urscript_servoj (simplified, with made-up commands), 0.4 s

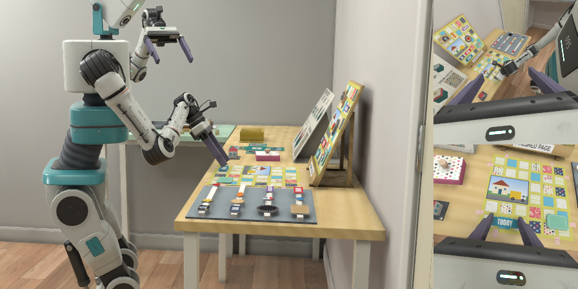R joints 32 -2 -57 100 -8 -110 70, 480 -11 833, 55 -18 -82, -31 -95 0, 69. L joints 66 65 -12 131 -58 88 2, 316 153 1198, 27 -71 -65, -94 -33 -2, 128. Torso joints 353. Base. Camera 110 -1852 1236, 18 97 -18, 98 -18 0
right: servoj([0.5642, -0.0315, -0.9960, 1.7537, -0.1433, -1.9147, 1.2222])
right: rq_move(118)
left: servoj([1.1506, 1.1375, -0.2065, 2.2845, -1.0069, 1.5343, 0.0328])
left: rq_move(0)
set_torso([0.353])
set_base([0.000, 0.000, 0.0000])

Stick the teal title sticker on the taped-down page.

right: servoj([0.5674, -0.0366, -0.9915, 1.7558, -0.1444, -1.9254, 1.2203])
right: rq_move(185)
left: servoj([1.1515, 1.1370, -0.2071, 2.2845, -1.0071, 1.5345, 0.0334])
